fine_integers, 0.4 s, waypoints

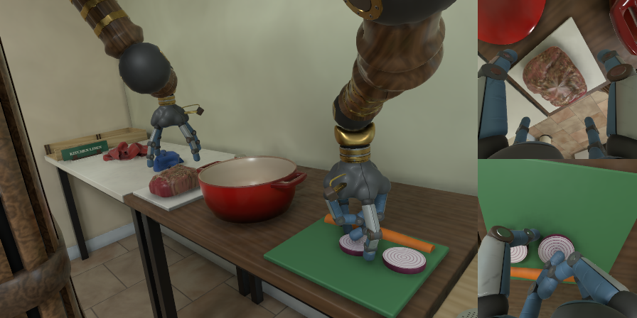R 515 -256 32, 0 0 -100, 56 83 0, 89, tips 0 -59 179, -25 0 114, 0 50 179, 6 0 165. L 441 436 145, 0 0 -100, 23 -97 0, 195, tips 0 110 179, 110 0 179, 0 -110 179, -110 0 179. Base. Camera -51 -647 416, 56 79 -26, 79 -60 -11
51472,-25591,3238,9189,30022,10,8931,0,-5923,17884,-2521,2,11399,22,4967,17892,650,3,16484,44086,43610,14481,-31174,-3571,30,19540,0,10971,17885,10979,1,17881,-1,-10982,17880,-10983,1,17879,0,0,0

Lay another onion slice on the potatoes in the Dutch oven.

51486,-25611,3275,9197,30006,10,7786,0,-4672,18007,-2552,2,11348,-57,4986,17885,685,4,16464,44081,43616,14480,-31178,-3572,32,19540,0,10971,17885,10980,1,17881,-1,-10982,17880,-10984,1,17879,1,-8,-1
